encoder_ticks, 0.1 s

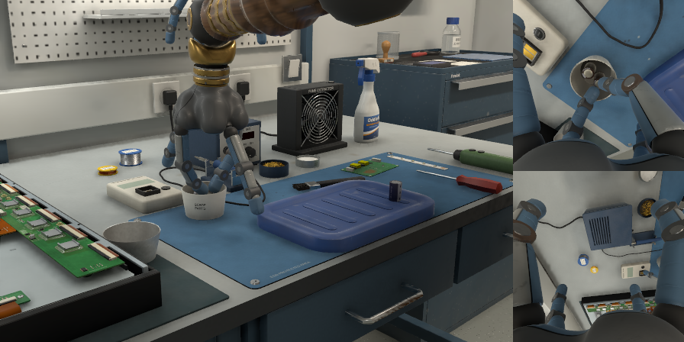R joints 52 90 -81 89 90 -99 -44, 746 -360 1090, 0 0 -100, 17 99 0, 195, tips 0 -110 179, 109 0 179, 0 109 179, -109 0 179. L joints 29 77 -98 94 74 -79 111, 706 42 860, 6 -6 -100, -71 -70 0, 3, tips 0 12 178, 131 0 169, 0 -11 178, -132 0 169. Torso joints 330. Camera 544 1024 1168, 8 -96 -27, -100 -8 -1
2639,3073,1123,3056,3069,924,1551,195,0,-110,179,109,0,179,0,109,179,-109,0,179,2381,2923,938,3114,2891,1153,3311,3,0,12,178,131,0,169,0,-11,178,-132,0,169,330

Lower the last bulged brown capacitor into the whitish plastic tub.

2639,3073,1123,3056,3069,924,1551,195,0,-110,179,109,0,179,0,109,179,-109,0,179,2383,2932,950,3124,2900,1140,3315,11,0,15,179,145,0,159,0,-16,180,-144,0,160,330
